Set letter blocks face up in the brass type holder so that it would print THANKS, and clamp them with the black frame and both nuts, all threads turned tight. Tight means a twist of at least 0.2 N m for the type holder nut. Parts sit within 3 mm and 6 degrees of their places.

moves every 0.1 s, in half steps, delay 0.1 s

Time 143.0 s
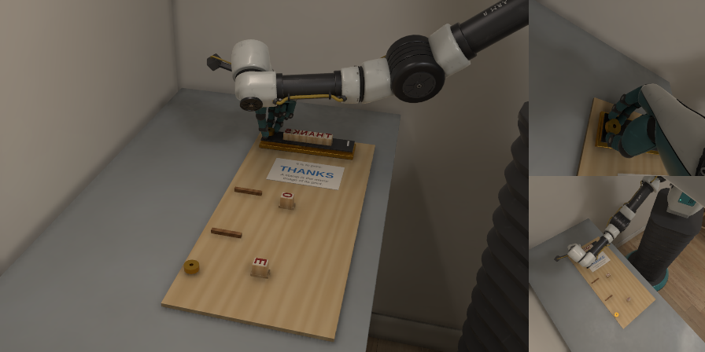C532 R504654545499600500557500582018t514529624i524562625m506562624r490543556l478542551e570600504

hold
hold
R502496500500492500500t503508498i499496499m500498499
R502496500500480500500t501502500i500499500m500499500
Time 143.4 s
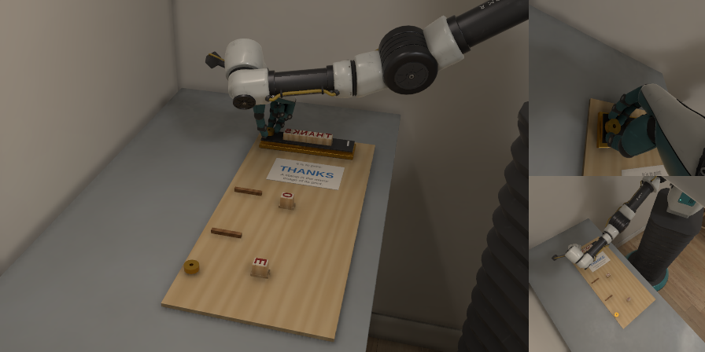C532 R504654545500600500561500579018t514530624i524563625m506562624r490543556l478542551e566596503

R502496500498458500500t500499500i500501500m500501500
R502496500498438500500t500497500i500503500m500504500
R504496498500422498500t500497500i500503500
R504496498500408500500
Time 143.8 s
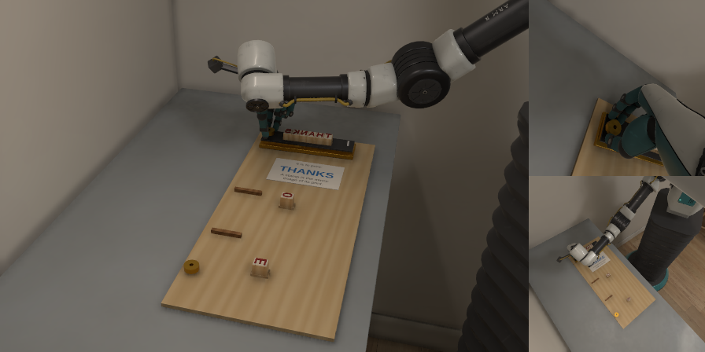C532 R504654546500600500527500596024t514526624i524565625m506565624r490543556l478542551e577607507

R504496496500398500500
R504496496500394500500i500501500m500501500r500499501l500499501
R504496498500392500500i500501500r500499502
R502496498498390500500t501500500i500501500m500501501r500497503l501497503
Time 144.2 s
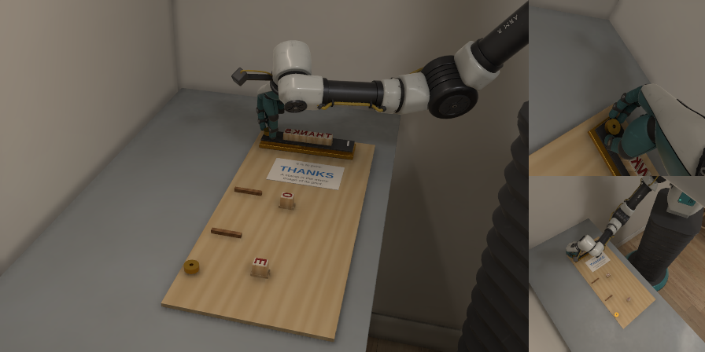C532 R504653546500600501457500590026t514525624i524567625m506567624r490543556l478541551e596615520

R502498498498392500500i500501500r500498505l500499504
R500498498498392500500m501501501l501499503
R502496498498396502500
R500494498498402502500r500500502l501500502
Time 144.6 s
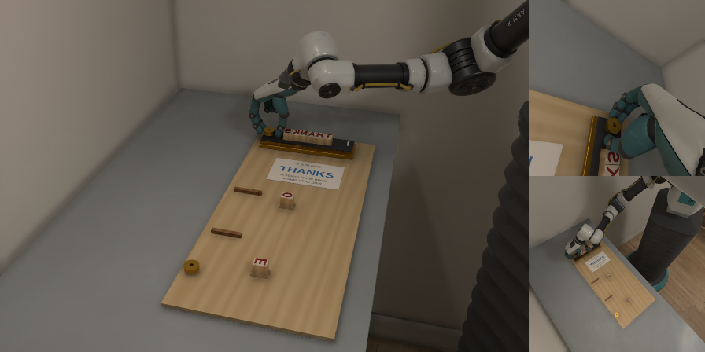C532 R504654545501600501407500537027t515525624i524568625m506568626r490541561l478540555e608608539

R502496498498408500500r500500502l500500502
R500496500498414500500
R500496500498422500500r500500502l500500502
R498494502498426500500r500500502
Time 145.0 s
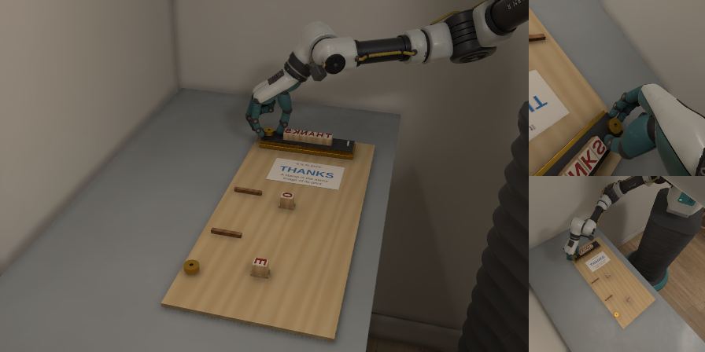C532 R505654545500600501402501478027t515525624i524568625m507568626r490541563l478540557e608598550

R500496502498426500500l500500502
R500494500498424500500r500500502
R500494498498430500500
R500494496498454502500
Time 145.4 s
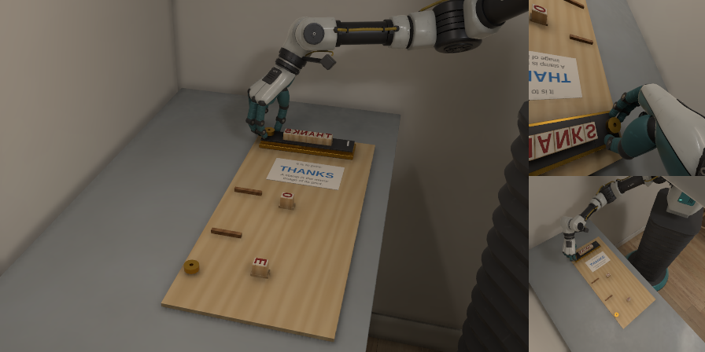C532 R504654546500600501425501433027t515525624i524568626m507568626r490540566l478540559e598594548

hold
hold
Rt500501500i500498500m500498500
R502496498500506498500t500505500i500495500m500495500
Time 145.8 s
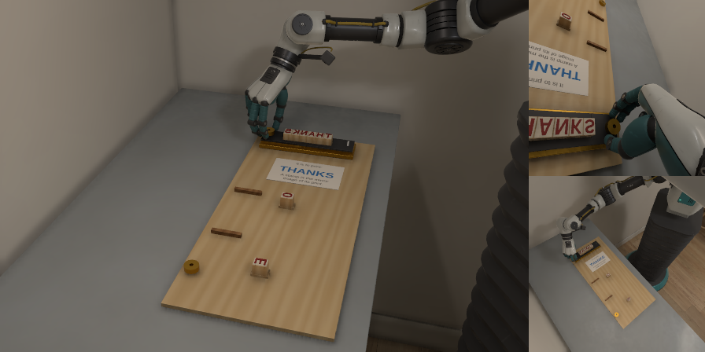C532 R504653545499600500431500427027t515526624i524568625m507568626r490540566l478540559e596594547

R500496498500514498500i500495500
R500496498500526500500t500501500i500499500m500499500
R502496498500538500500t501505499i499498499m500498499r500500499l501500499
R504498498500554500500t501509498i499497499m499496498r500500497l501500498
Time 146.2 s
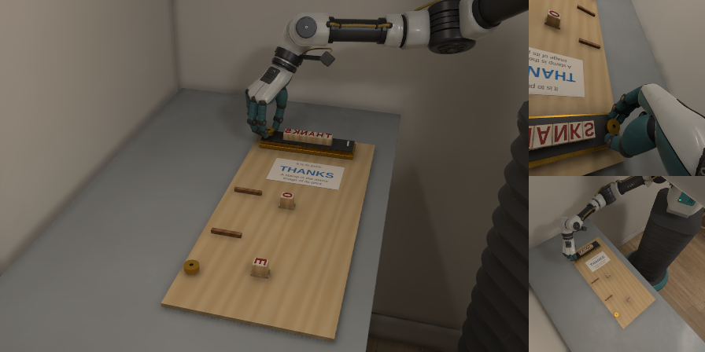C532 R504653546500600500420500440021t515528624i524564625m507564626r490540566l478540559e600594549

R502498498500568500500t501511497i499495499m499495498l501500497
R502496498500574500500t501506498i500497499m500496498r500500497
R502496496500576502500t501506498i500496499m500495498r500500497l500500498
R500496496500578502500l500500498
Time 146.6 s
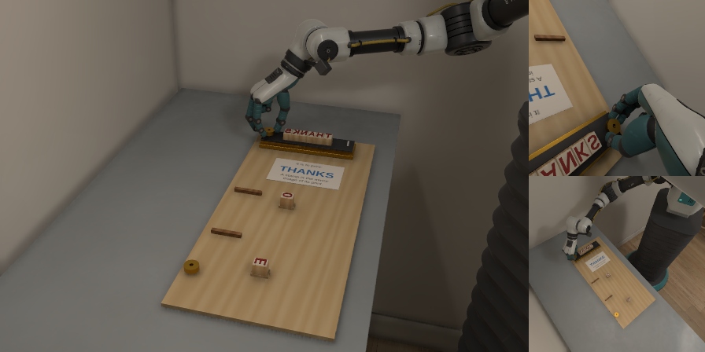C532 R504653545500600500401500484019t514530624i524563625m506564625r491540562l479540556e608598550

R502496498500580500500t501508498i499496499m500494498r499500497l500500498
R502496498500592498500t502509498i499496499l500501498
R500496498502608498500t502510498i499495499m500494498r500500497l500501498
R500496498502616500500r500501497l500501498
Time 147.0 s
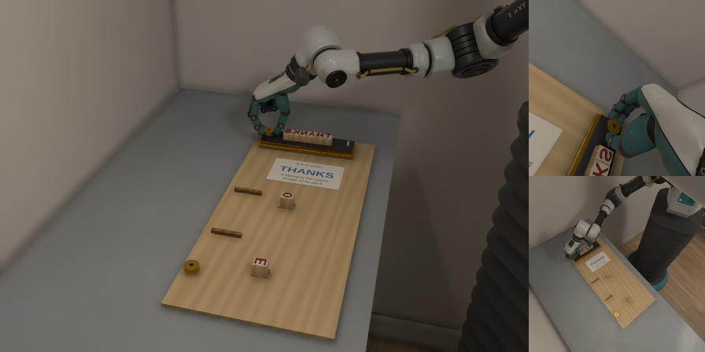C532 R504653546500600499411501545019t515530624i524563625m507564625r490540559l478541553e607609538

R502496498502618500500l500501498
R502498498502618498500t501511497
R502498498500618498500r500501499l500501499
R502496498500620498500
